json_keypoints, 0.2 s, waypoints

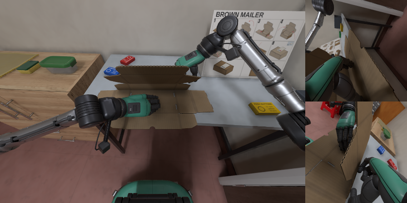R 552 -130 63, 1 -6 -100, 1 100 -6, 28, tips 16 16 107, 17 75 105, 6 44 74, -10 40 66, -22 39 60. L 459 39 9, 68 -3 -73, 2 100 -2, 96, tips 8 10 123, 14 -108 123, 3 -105 125, -12 -107 121, -28 -104 102. Base. Head 0 34. Camera 204 0 359, 64 0 -77, 0 -100 0
{"right": {"points": [550.5, -123.3, 182.3, 551.9, -154.3, 63.9, 552.2, -106.0, 61.2], "thumb": [15.5, 15.7, 107.1], "index": [16.6, 74.5, 105.3], "middle": [6.2, 43.6, 74.0], "ring": [-9.7, 40.2, 66.1], "little": [-21.6, 39.0, 59.6]}, "left": {"points": [377.3, 42.3, 96.2, 460.3, 96.8, 7.2, 458.2, -19.2, 10.0], "thumb": [8.3, 10.0, 122.9], "index": [14.2, -108.0, 122.7], "middle": [3.2, -105.2, 125.4], "ring": [-12.5, -107.2, 121.5], "little": [-27.9, -104.3, 102.2]}, "base": [0.0, 0.0, 0.000], "head": [-0.002, 0.601]}

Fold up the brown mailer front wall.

{"right": {"points": [611.0, -132.0, 182.3, 611.1, -165.5, 64.3, 613.0, -115.0, 60.8], "index": [14.6, 80.9, 109.5], "middle": [6.5, 43.6, 74.8], "ring": [-9.6, 40.3, 66.6], "little": [-21.2, 39.0, 59.9]}, "left": {"points": [381.2, 40.8, 83.9, 461.7, 98.9, -5.0, 461.0, -17.1, -5.8], "thumb": [14.7, 11.9, 123.8], "index": [20.7, -103.9, 124.8], "middle": [4.5, -105.7, 125.2], "ring": [-12.4, -107.1, 121.5], "little": [-27.9, -104.5, 102.2]}, "base": [0.0, 0.7, 0.000], "head": [0.002, 0.589]}
